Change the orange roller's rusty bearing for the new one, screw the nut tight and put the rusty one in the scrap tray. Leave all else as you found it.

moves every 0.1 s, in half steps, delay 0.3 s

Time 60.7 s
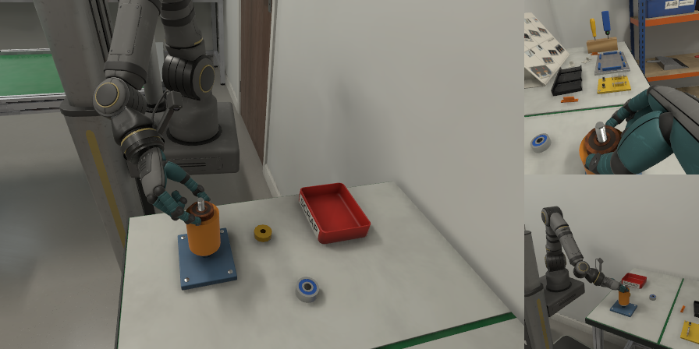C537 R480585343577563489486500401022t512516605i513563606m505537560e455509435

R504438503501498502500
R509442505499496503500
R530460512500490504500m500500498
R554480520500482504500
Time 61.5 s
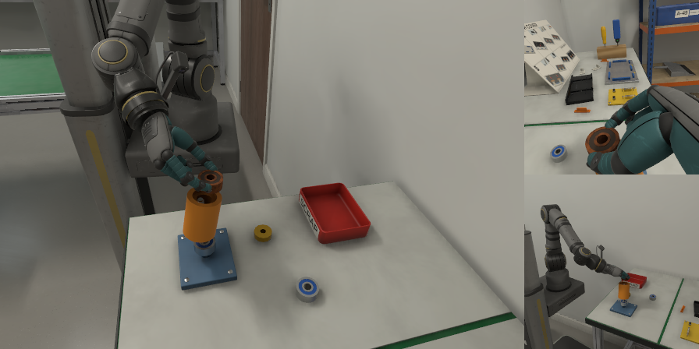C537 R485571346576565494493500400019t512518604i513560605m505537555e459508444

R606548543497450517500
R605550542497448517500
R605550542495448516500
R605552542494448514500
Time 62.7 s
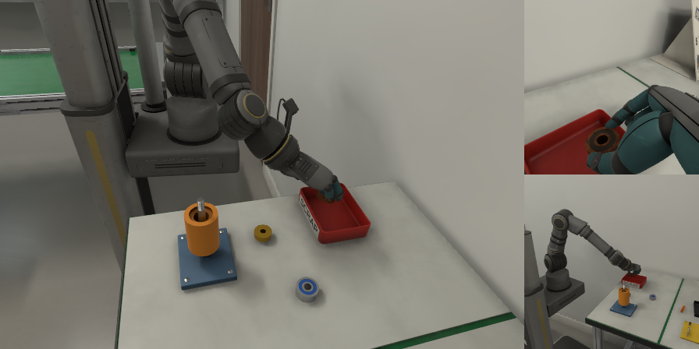C537 R537596369541583538568500427019t512518604i513560605m505538553e461513422

hold
hold
hold
hold
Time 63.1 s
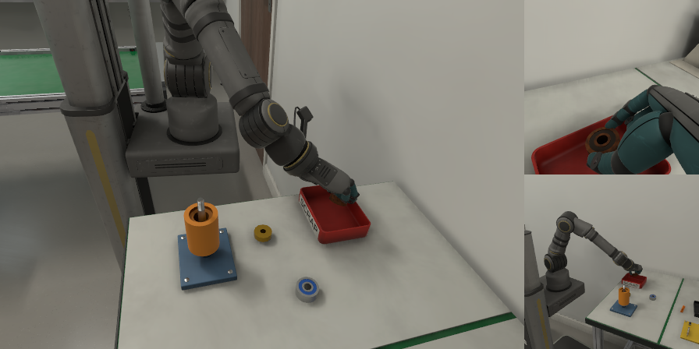C537 R542599371537584540573500432019t512518604i513560605m505538553e463515417

R500512500
R500524500
R500536500
R500540500
R500542500
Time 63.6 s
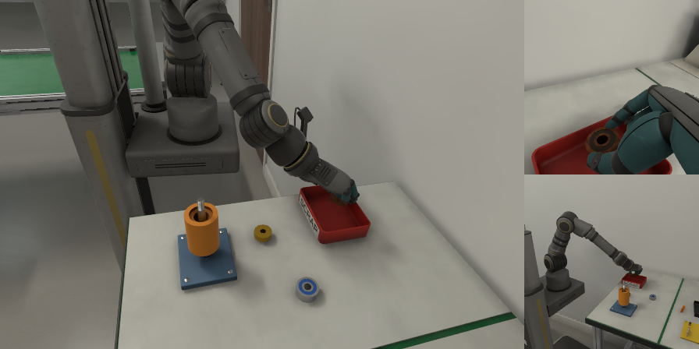C537 R542600371537584540573500432019t512518604i513560605m505538553e464516417

R500538500
R500526500
hold
R501504502
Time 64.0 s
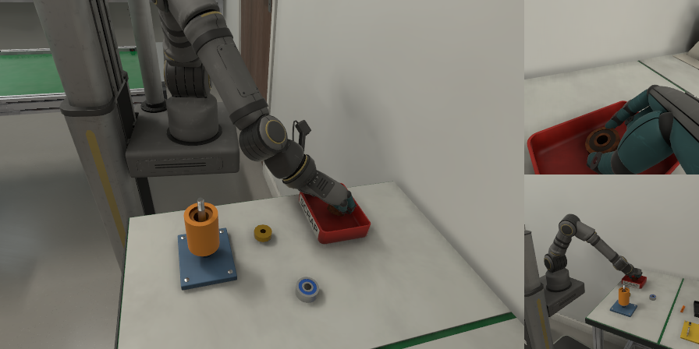C537 R542607371537584540573500432019t512518604i513560605m505538553e463518412

hold
hold
hold
Rt500507499i501493499
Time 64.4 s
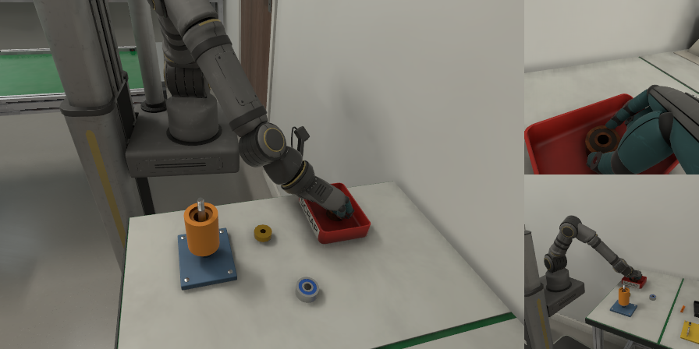C537 R542609371537584540573500432019t512518604i513560605m505538553e463520410

Rt500499500i500499500
Ri500501500
Rt500498500i500502500
Rt500499500i500502500
Rt500498500i500503500
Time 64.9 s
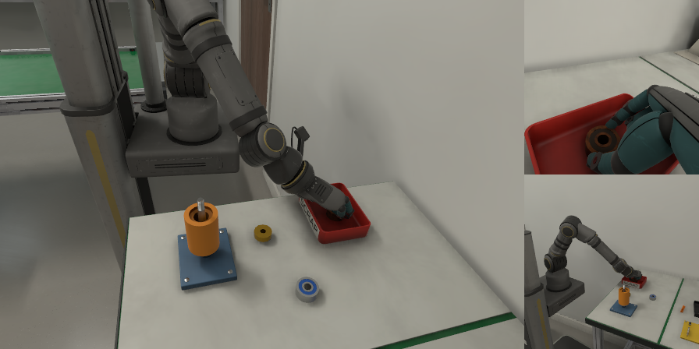C537 R542609371537584540573500432020t512517604i513561606m505538553e463520410

Rt500493500i500508500m500499503
Rt501493500m500500505
Rt501495500m500500505
Rm500500505
Rm500500504
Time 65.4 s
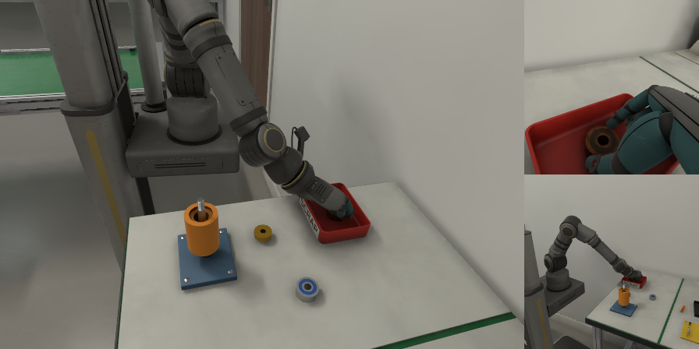C537 R542609371537584540573500432025t512514604i512565606m505538553e463520410

Rm500499504
hold
R502498499
R500488500
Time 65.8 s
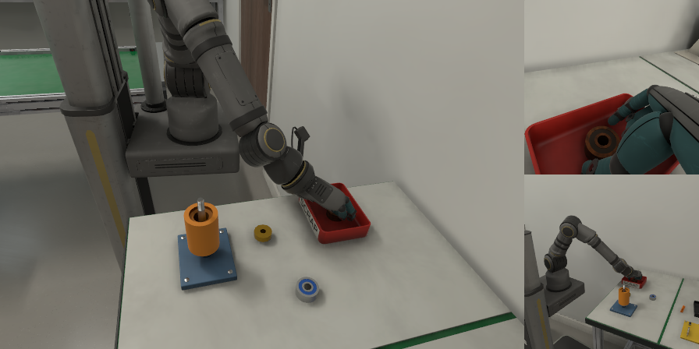C537 R542609371537584540573500432033t513509604i512570606m505537560e463520410

R499474498
R496458497499502503500
R496444496497504504500
R490440489492512511500
R482446478480524523500
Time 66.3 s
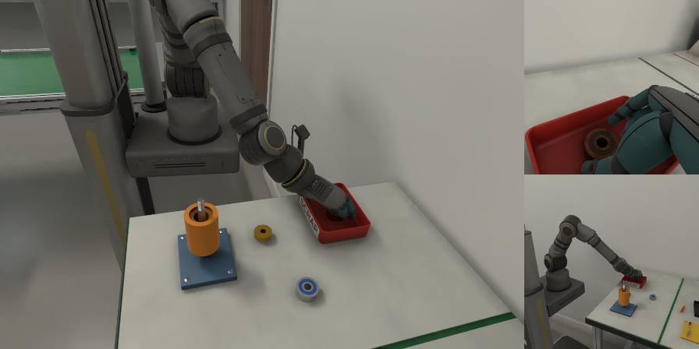C537 R542608371537584540573500432032t513508604i512570606m505536562e463519411

R472460465476540532500
R464474453476554532500
R456486443482564527500
R454496438488572517500
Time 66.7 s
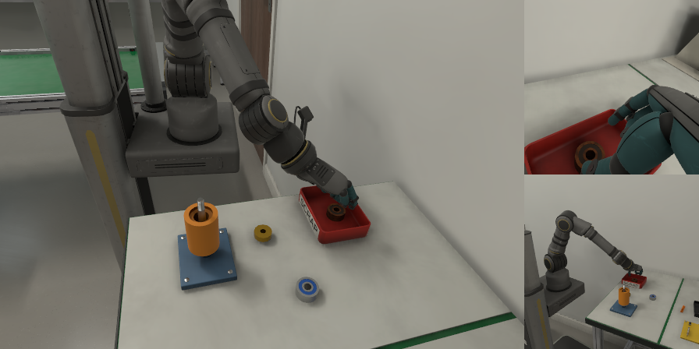C537 R540599369534588533569501428032t513508604i512570606m505536562e464514421

R452502434494576505500
R452508434496578493500
R451512437498578483500
R450516440499576471500
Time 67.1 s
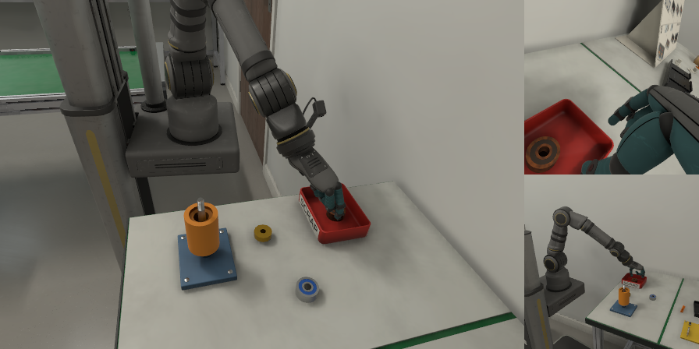C537 R533596360527595513540502408032t513508604i513570606m505536562e469511430

R449520443495572462500
R450522444489566452500
R452522448482560446500
R454522451477554444500
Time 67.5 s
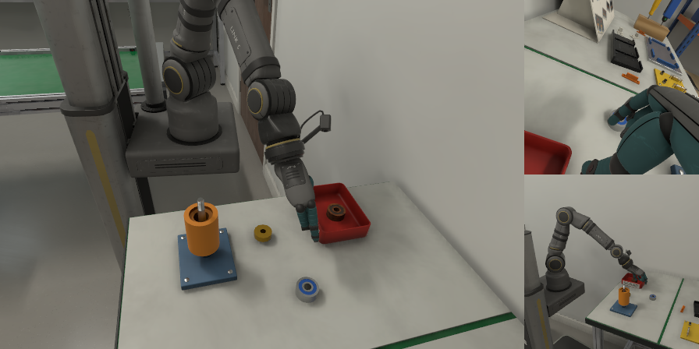C537 R525598349537593499496500400032t513508604i513570606m505536562e475511433

R459520458476544447500
R469516469477530458500
R479512479483518470500
R488506490490510485500
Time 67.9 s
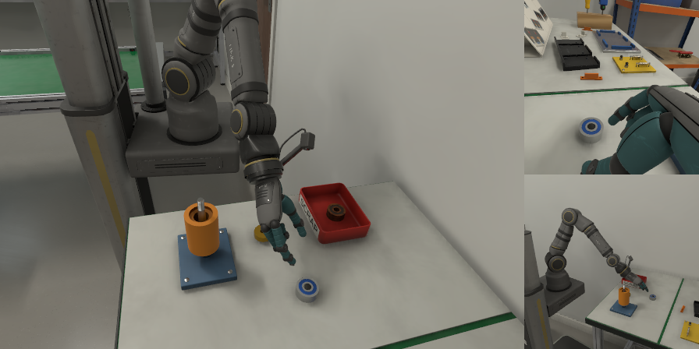C537 R518601339559577475461500408032t513508604i513570606m505536562e483514432

hold
hold
hold
R513510494t500501500i500499500
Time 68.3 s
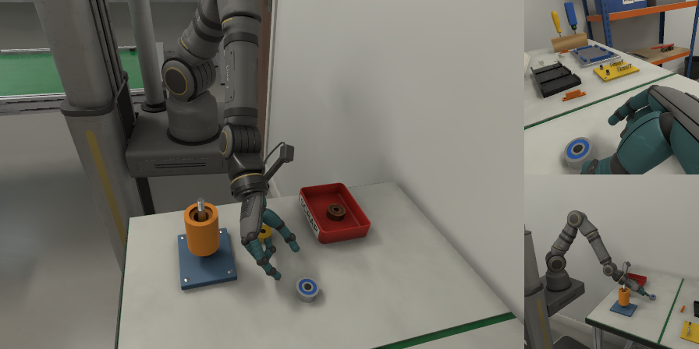C537 R514602334568560459448500415032t513508604i513570606m505536562e487517428

R522520487t500505500i500496500
R535530480t500501500i500499500e543532483
R539534479e547538481
R539534479
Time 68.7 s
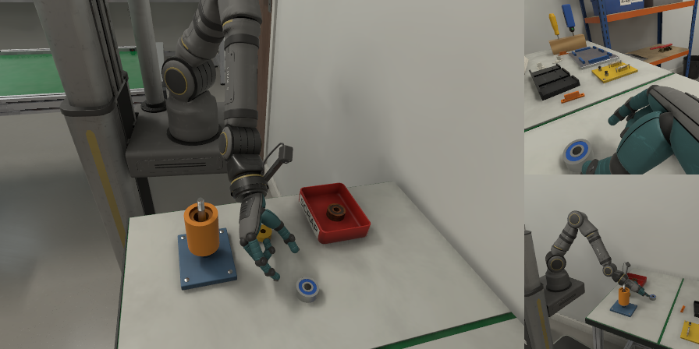C537 R514603334568560458447500415032t513509604i513570606m505536562e488518428

R535530480
R522520487t500499500
hold
R504502498
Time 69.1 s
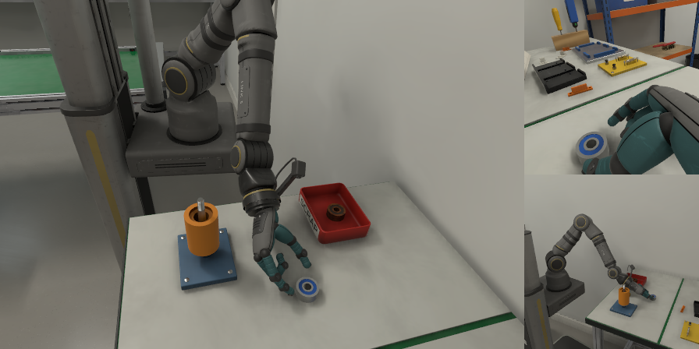C537 R520608330568560458447500415030t513510604i512569606m505536562e495524425

hold
hold
Rt500505500i500495500
hold
Rt500505500i500495500
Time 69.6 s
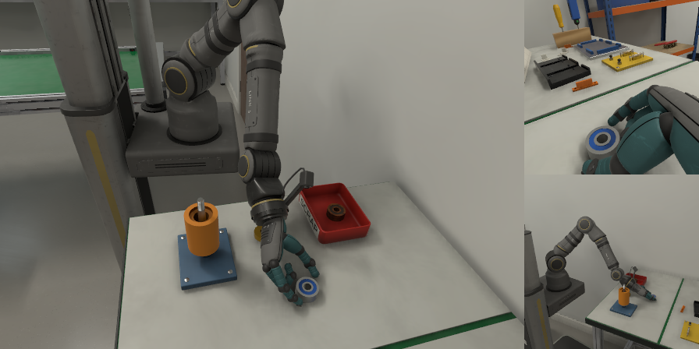C537 R522611329568560458447500415031t513509604i512569606m505536562e498527423

Rt500504500i500494500
Rt500504500i500494500
Rt500504500i500494500
Rt500499500i500498500
Rt500505499i501494498
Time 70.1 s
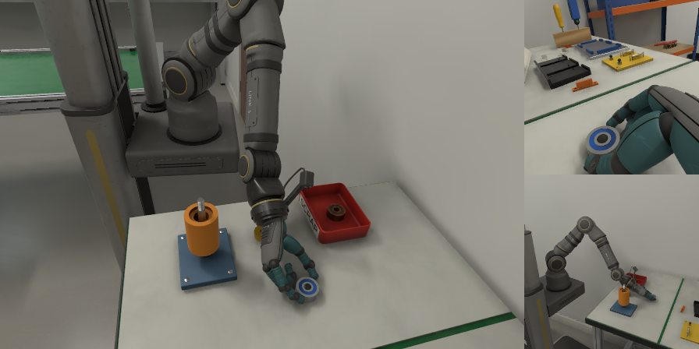C537 R522611329568560458447500415023t513514604i513564606m505536562e498527423

Rt501510498i502489497m500500498
Rt501515497i502486496m500500497
R500490500i501487497
R500478500501500502500m500500497
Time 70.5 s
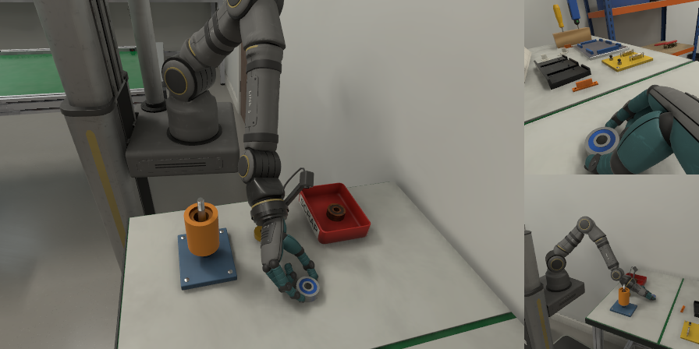C537 R522611329568560458447500415021t513515605i513561606m505536562e498527423

R496458502506496513500m500500497
R490442503515492526500
R475428508521486539500
R461422512525480546500m500500497
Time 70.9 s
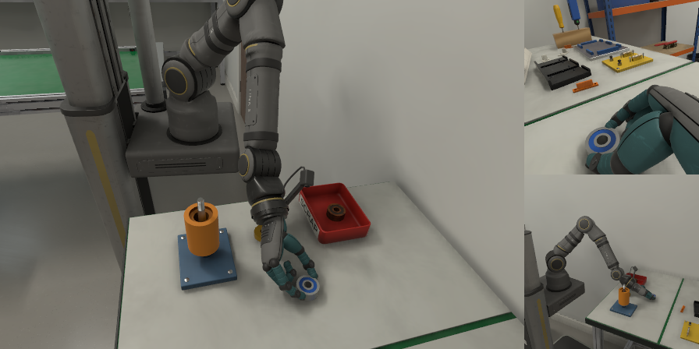C537 R522610329568560458447500415019t513516604i513559605m505536559e497526424

R444418517525474546500
R431416518519470539500
R422416523512466530500
R418418525506462517500m500501499
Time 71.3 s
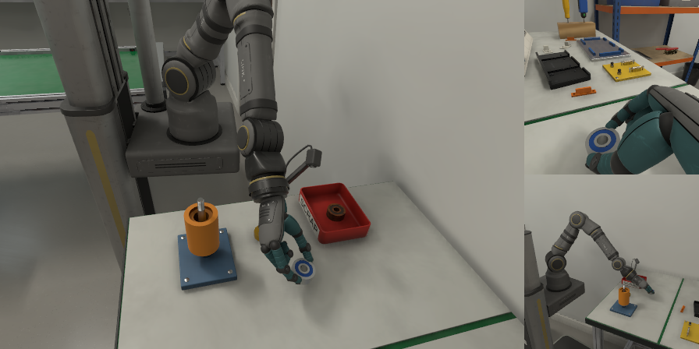C537 R519600330558576469453500411019t513516604i512559605m505537556e489518429

R419424526502462504500
R424434526498466492500
R432442525496468482500
R429450524496470469500
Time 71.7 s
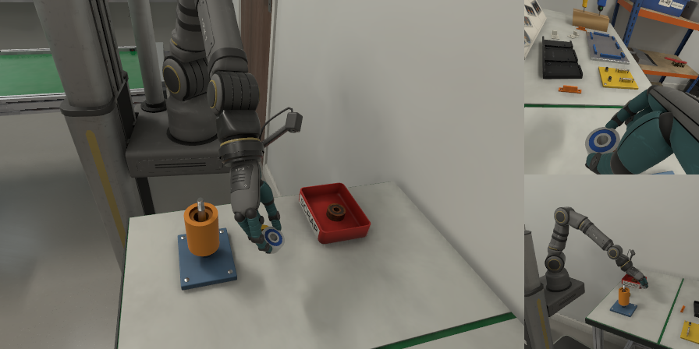C537 R506587334546588486470501404019t513516604i512559605m505537554e469510432

R422452523495472458500
R421464521496476451500
R428478518496482451500
R448500512498488459500
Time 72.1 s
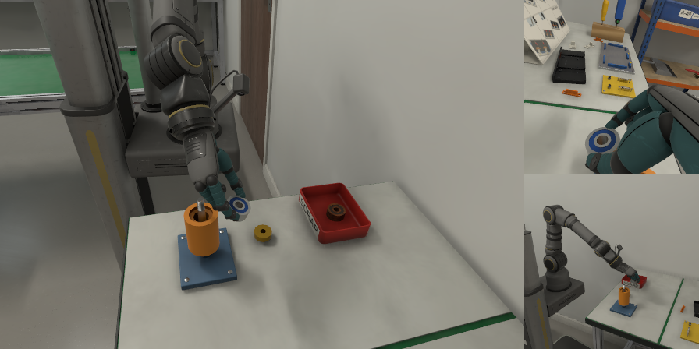C537 R493577339554584496489502401020t513516604i512559605m505538553e460508439

R468518507498494470500
R486522503499496480500
hold
hold
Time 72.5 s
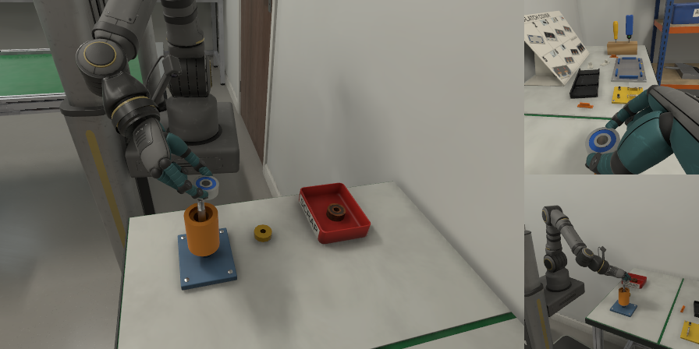C537 R482572342575566502502501400020t513516604i512559605m505538553e457508437

hold
R503502501
R504504500
R504506500
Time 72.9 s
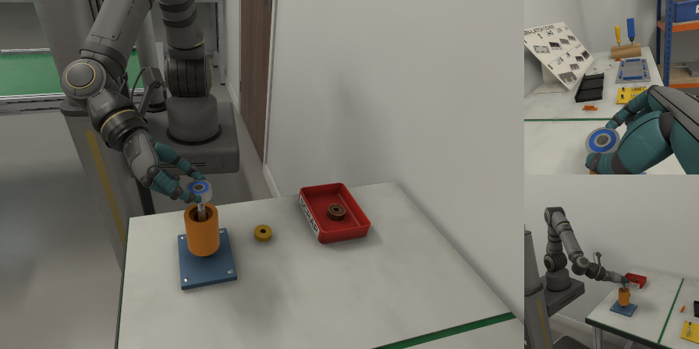C537 R480574343580559503504500400020t513516604i512559605m505538553e457509433

R504508500
R503512501
R503520501
R500526500
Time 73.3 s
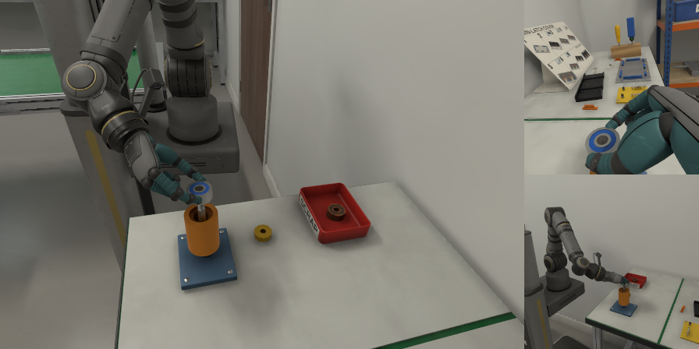C537 R480575343580559503504500400020t513516604i512559605m505538553e457509432

R500530500
R500530500
R503530501
R503530501
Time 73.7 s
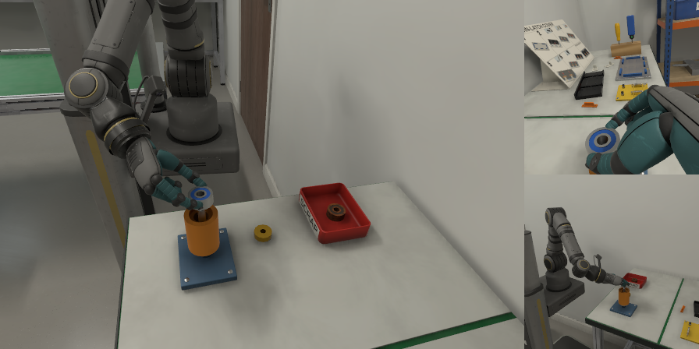C537 R480578343580559503504500400020t513516604i512559605m505538553e457510431

R503528501
R503518501
hold
R503506501
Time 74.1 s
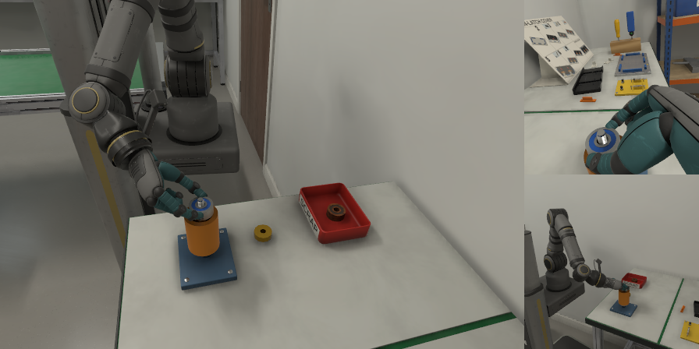C537 R480583343580559503504500400020t513516604i512559605m505538553e458511427

hold
hold
Rt499507499i501493499
Rt499500500i499500500
Rt500499500i500501500
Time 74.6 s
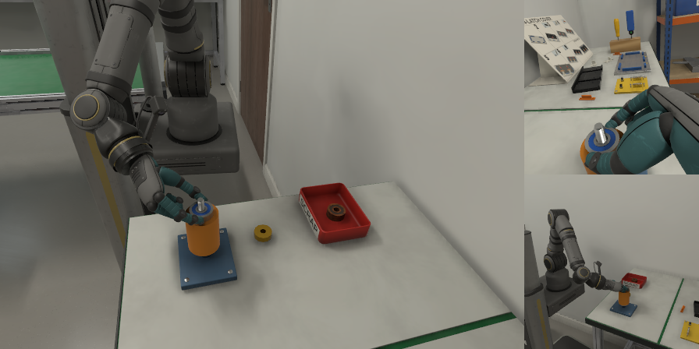C537 R480585343581559503504499400019t514517604i513559605m505538553e458511426

Rt500498500i500502500
Rt500498500i500502500
Rt500497500i499503500
Rt499493500i498510500m500499503
Rt499495500i498512500m500500505
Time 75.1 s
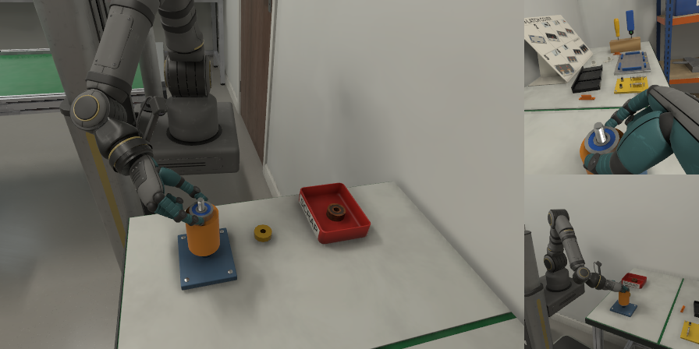C537 R480585343581559503504499400022t514514604i514561605m505538553e458511426

Ri498513500m500500505
Ri499508500m500500505
Ri500500501m500500504
Ri501497500
Rm500500502
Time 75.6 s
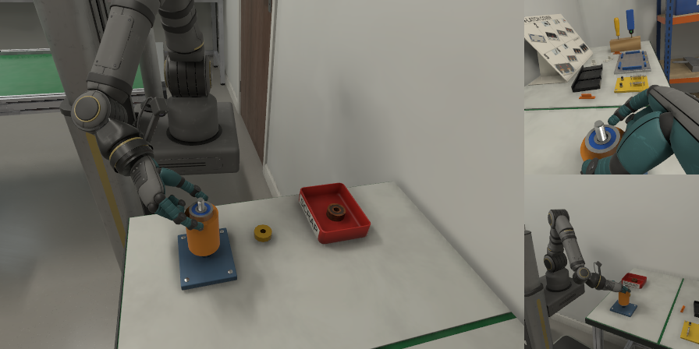C537 R480586343580559503504500400033t513509604i512571605m505537558e458511426

R502496499
R500488500
R496476500
R494460501499498503500
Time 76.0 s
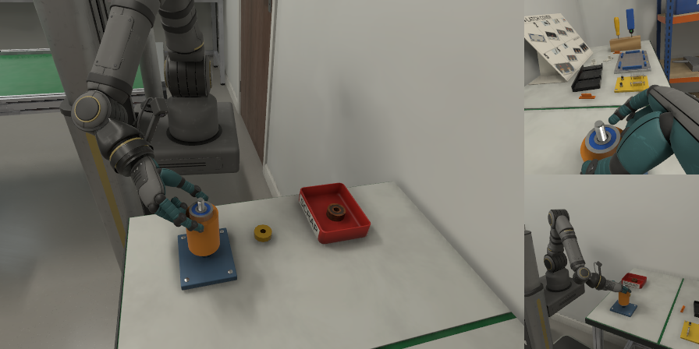C537 R480586343580559503504500400033t513509604i513571605m505537561e458511426

R495444503499494507500
R509438509499486516500
R533442517497476526500
R558460527494464534500
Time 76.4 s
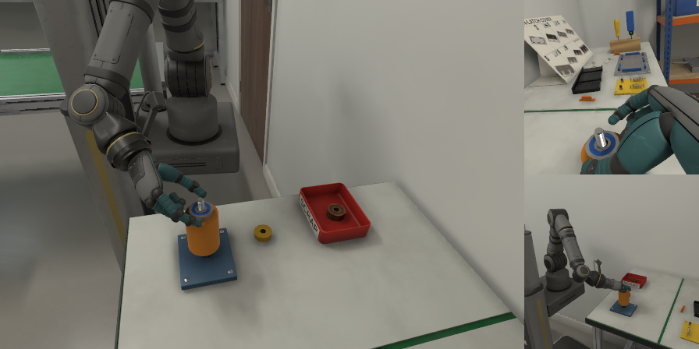C537 R479582343580560503504500400033t513509604i513570605m505537562e458511428

R574480533492456542500
R582502535487450546500
R581518533484446548500
R576534532479446548500
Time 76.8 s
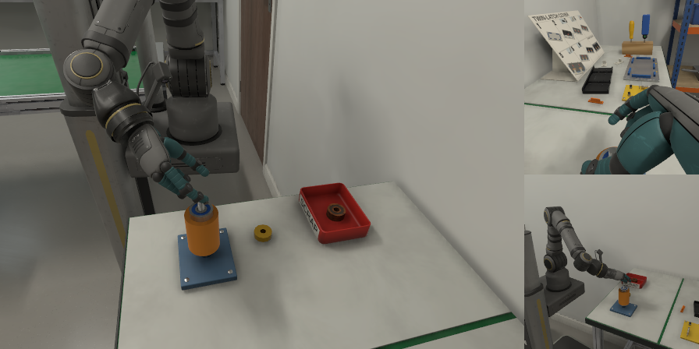C537 R483573345571569511516499401033t513509604i513571605m505537562e458509435

R568548529476446546500
R561560528470446544500
R553570525469446542500
R544576521468448538500
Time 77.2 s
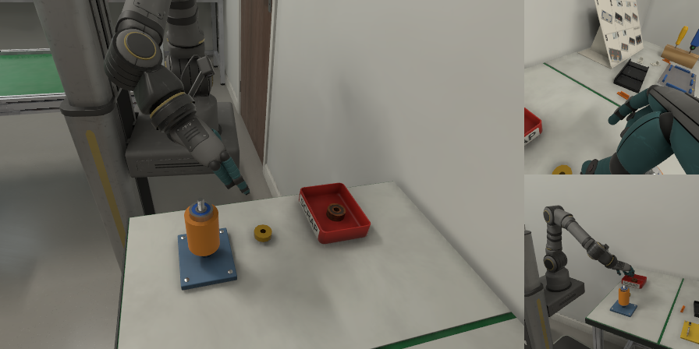C537 R495576352544587522545500411033t513509604i513571605m505537562e460508437

R532582515467452532500
R521578512470460526500
R512564507476470519500
R507544505486482512500
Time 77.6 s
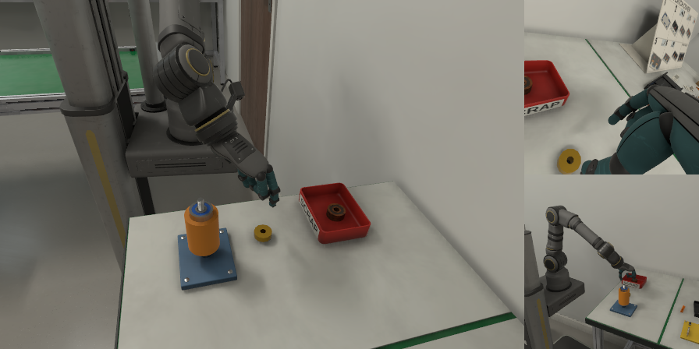C537 R503588356515598514571500429033t513509604i513571605m505537562e462509435

hold
hold
hold
hold
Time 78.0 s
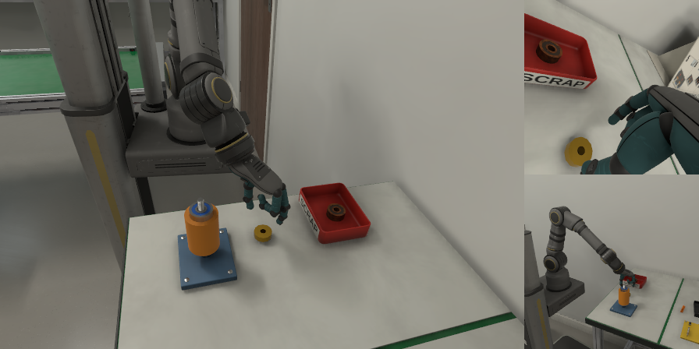C537 R506599357501600501583500445033t513509604i513571605m505537562e465510431

Rt500499500i500501501m500500501
Rt500495501i501505501m500500510
Rt500489501i503512501m499512530
Rt500484499i504515499m498531540
Rt500486498i504513498m499549533
Rm500539516
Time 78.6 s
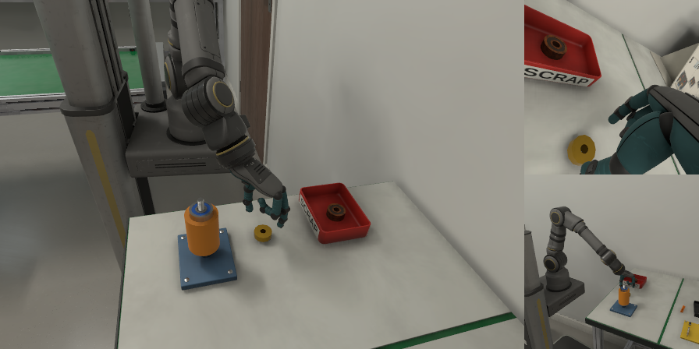C537 R506600357500600500584500446036t513506605i513574606m505536567e465510431

Rt500495499m500525502
Rm500512499
hold
hold
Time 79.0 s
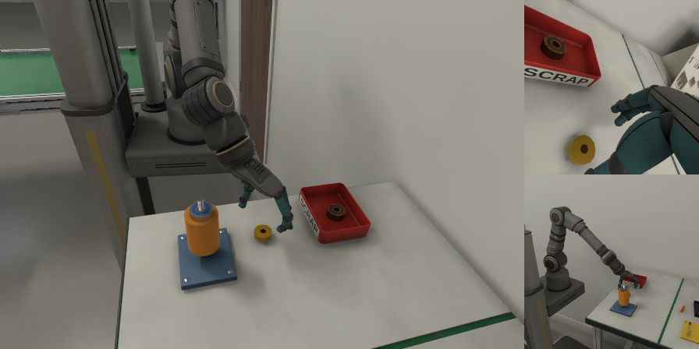C537 R506600357500600500584500446081t513491604i518588604m504581606e465510431

R500514500t500509501i500492501m500492500
R500526500t500512501i500487501m500488500
R502540499t500512501i500486501m500488500
R503546501t500512500i500488500m500488500
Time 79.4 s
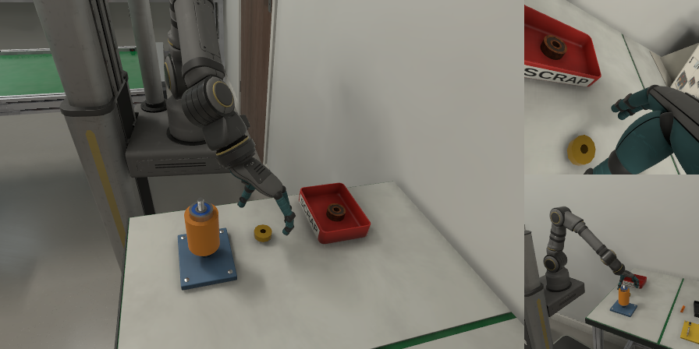C537 R506600357500600500584500446081t513490603i518589604m504589605e465510431

R503548501t500503500i500499500m500499500
R501542502t500508500i500496500m500497500
R500528500t500504500i500497500m500497500
Ri500498500m500498500
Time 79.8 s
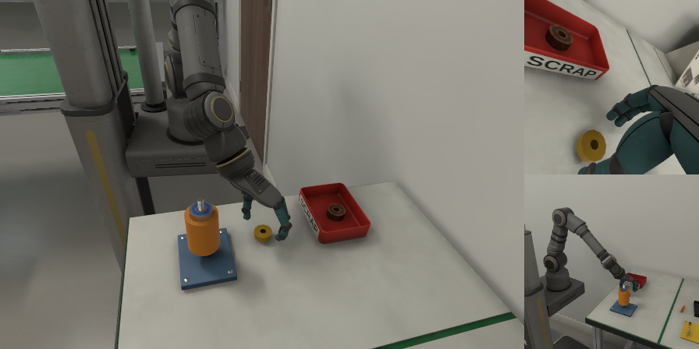C537 R506607357500600500584500445057t513504605i518572606m504574605e466511428

Rt500508500i500495500m500496500
Rt499500500i500500499m499500500
Rt500505500i500496500m500498500
Rt500497500i500501500m500498500
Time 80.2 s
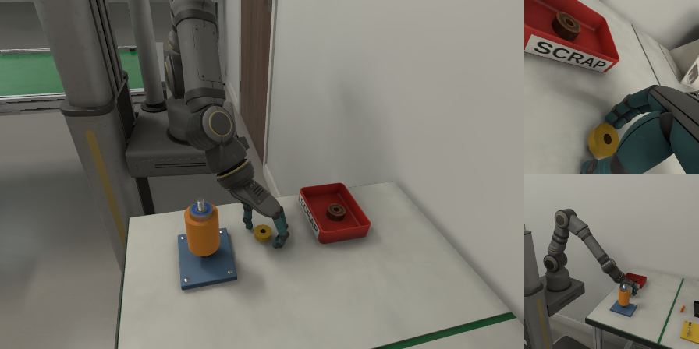C537 R506612357500600500584500445050t513509605i518570606m504572605e467512424

Rt500504500i500495500m500495500
Rt500504500i500495500m500495500
Rt500504500m500495500
Rt500504500i500495500m500495500
Rt500504500i500495500m500495500
Rt500504500i500495500m500495500
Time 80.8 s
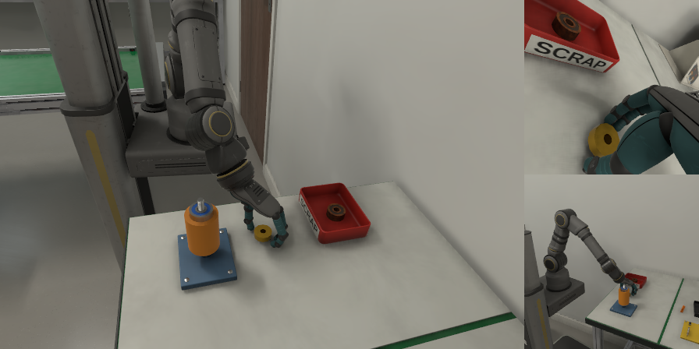C537 R506612357500600500584500445041t513513605i518565605m503567605e467512424

Rt500504500i500495500m500495500
Rt500499500i500501500m500495500
Rt500499500i500501500m500495500
Rt500505499i500497499m500499499
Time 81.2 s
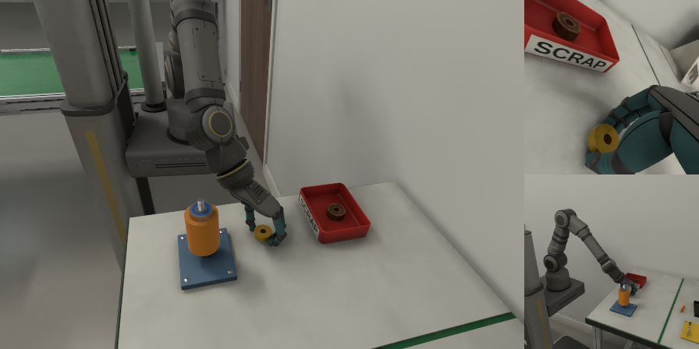C537 R506612357500600500584500445031t513517605i518560605m503562605e467512424

Rt501512498i500492499m500499499
Rt500513498
R503492501500498500500t500510498i500494499m500498499
R503478501500496500500t500510498i499493498m500497499
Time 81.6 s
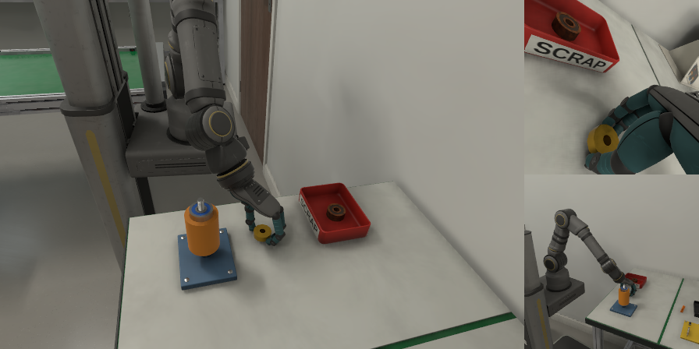C537 R506612357500600500584500445030t513516605i518560605m503558606e467512424

R499456498500486500500t501512497i499492498m500496499
R496436496500472500500
R488424493500456500500t502513497i500491498m500496499
R479418488500442500500t502514497i500490498m500495499
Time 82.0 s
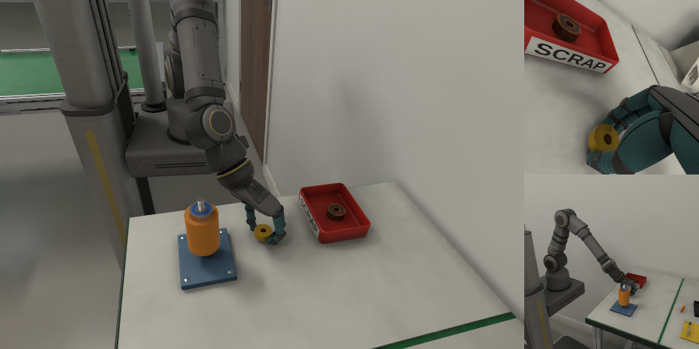C537 R506610357500600500584500446028t512519605i518559606m503560605e467512425

R471418486500432500500t502516496i500489497
R464422482500428500500
R462426481500426500500m501495498
R460432477500424500500
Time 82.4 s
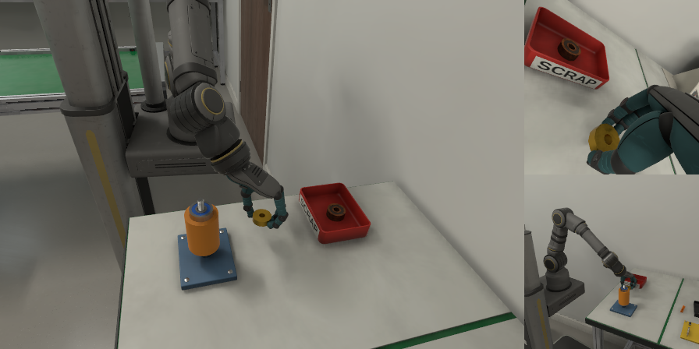C537 R504599356500600500594500466027t513519604i518559605m503559605e465511427

R457434477500422500500
R454438474501424502500
R448440472503426501500
R445444469502428499500
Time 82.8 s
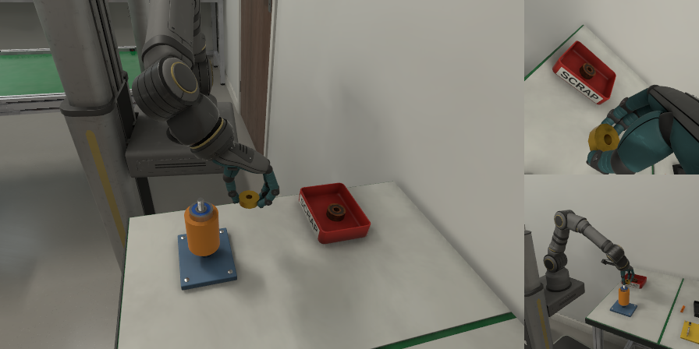C537 R498586352500600499600500508027t513519604i518558605m504559605e465513421

R445456469502434499500
R448474472500446500500
R460496477500460500500
R475518486500474500500
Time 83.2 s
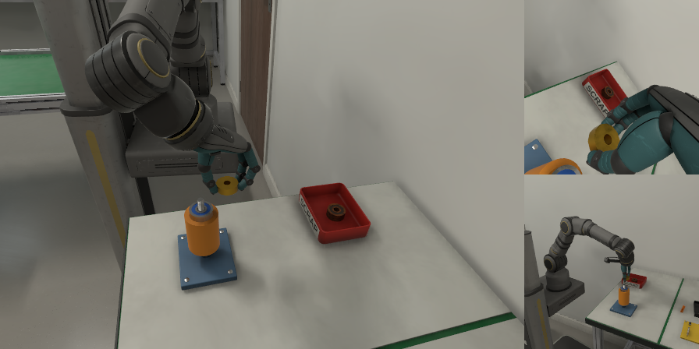C537 R489575348500600500586500550027t513519604i518558605m504559605e464520409

R488524495500484500500
R497518499
hold
hold
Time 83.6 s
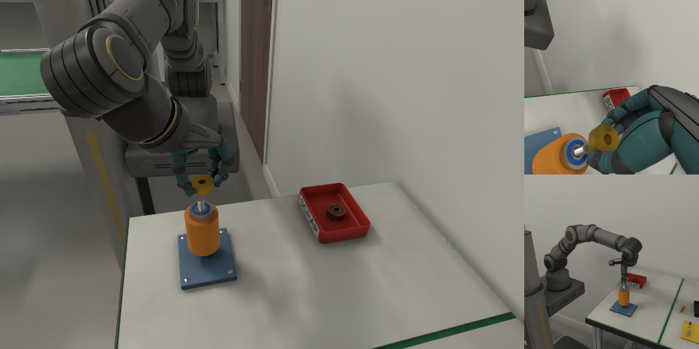C537 R481573343501600500570500571027t513519604i518558605m504559605e463528401

hold
R501500502
hold
R500500500
R500502500
